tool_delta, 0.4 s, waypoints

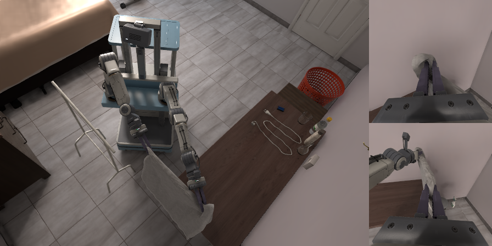R -55 1076 448, 53 29 -80, -85 8 -53, 7. L 211 1076 180, 30 10 -95, -95 -3 -30, 7. Camera 1619, 10 86 50, 99 -11 0

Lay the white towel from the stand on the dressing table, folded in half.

R490333550529501491499 L493323502523503499501
